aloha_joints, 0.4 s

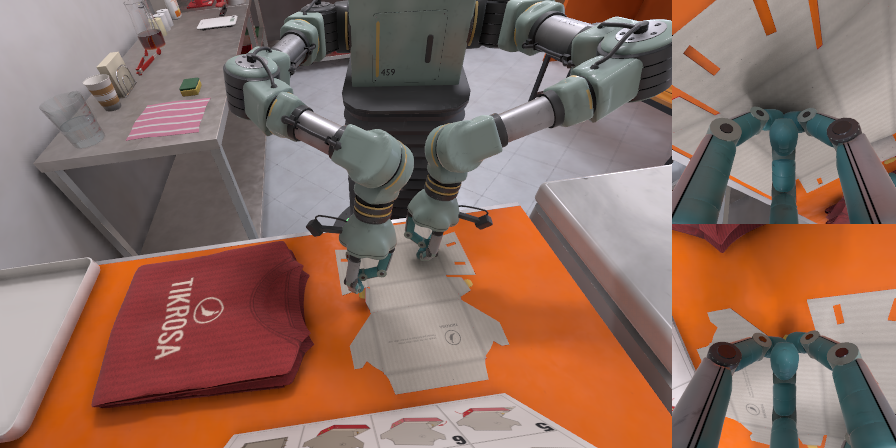R joints 95 14 -102 77 -131 95 63, 631 -78 54, 30 -12 -95, -85 42 -32, 7, tips 0 -4 141, 9 6 147, 17 -9 108. L joints 99 21 -112 101 -115 71 77, 517 38 15, 18 -14 -97, 96 25 14, 6, tips 0 6 142, 7 -4 145, 17 10 108. Torso joints 273. Base. Camera 943 -43 571, -66 -14 -74, -12 99 -8
[1.727, 0.362, -1.961, 1.770, -2.000, 1.231, 1.338, 0.04, 0.000, 0.006, 0.142, 0.007, -0.004, 0.145, 0.017, 0.010, 0.108, 1.650, 0.248, -1.772, 1.342, -2.284, 1.656, 1.095, 0.05, 0.000, -0.004, 0.141, 0.009, 0.006, 0.147, 0.017, -0.009, 0.108, 0.273, 0.000, 0.000, 0.000]

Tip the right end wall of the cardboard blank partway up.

[1.711, 0.357, -1.969, 1.761, -2.009, 1.222, 1.341, 0.09, 0.000, 0.004, 0.141, 0.018, -0.008, 0.151, 0.017, 0.010, 0.108, 1.642, 0.309, -1.828, 1.391, -2.262, 1.725, 1.096, 0.04, 0.000, -0.004, 0.142, 0.008, 0.005, 0.146, 0.017, -0.009, 0.108, 0.273, 0.000, 0.000, 0.000]
